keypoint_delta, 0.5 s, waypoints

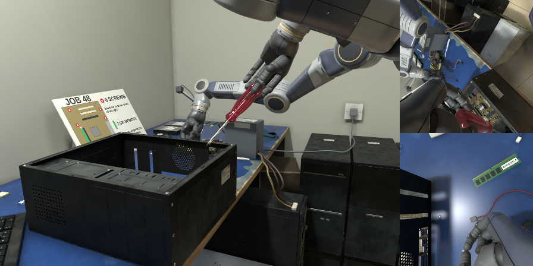R -40 300 1099, 8 45 -89, -55 77 34, 0, tips 17 37 106, 19 54 108, 6 44 67, -10 42 60, -22 41 55. L 129 80 728, -68 70 -20, -22 -45 -86, 22, tips 15 -30 124, 21 -65 124, 3 -67 125, -12 -58 120, -28 -65 109. Base. Camera 411, 0 24 97, 100 2 0

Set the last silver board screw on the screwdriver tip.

R547509500458443483473450479t500502499i500498498m500500500r500500500l500500500 L554545576465471590474467548t503463483i499519492m502518491r500500500l500499500 B500500500
